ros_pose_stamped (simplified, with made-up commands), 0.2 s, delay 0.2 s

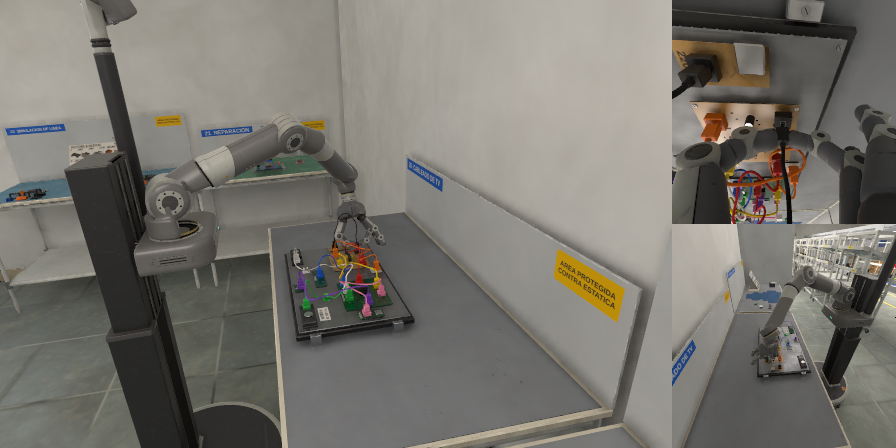R 656 242 74, 5 -33 -94, 100 -1 6, 9, tips 0 -19 158, 30 95 176, 0 14 160, -30 95 176. Base. Camera 302 -1188 739, 18 92 -36, 98 -21 -6
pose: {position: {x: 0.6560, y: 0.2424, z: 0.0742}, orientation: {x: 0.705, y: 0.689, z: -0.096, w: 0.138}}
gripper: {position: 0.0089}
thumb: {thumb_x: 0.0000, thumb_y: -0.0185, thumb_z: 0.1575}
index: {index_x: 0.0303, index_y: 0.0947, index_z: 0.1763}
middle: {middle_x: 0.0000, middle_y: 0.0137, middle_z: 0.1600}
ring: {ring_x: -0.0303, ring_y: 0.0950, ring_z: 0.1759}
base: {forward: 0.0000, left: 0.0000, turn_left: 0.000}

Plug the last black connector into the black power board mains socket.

pose: {position: {x: 0.6573, y: 0.2414, z: 0.0714}, orientation: {x: 0.705, y: 0.689, z: -0.097, w: 0.138}}
gripper: {position: 0.0000}
thumb: {thumb_x: 0.0000, thumb_y: 0.0042, thumb_z: 0.1426}
index: {index_x: 0.0303, index_y: 0.0944, index_z: 0.1765}
middle: {middle_x: 0.0000, middle_y: -0.0215, middle_z: 0.1336}
ring: {ring_x: -0.0303, ring_y: 0.0955, ring_z: 0.1760}
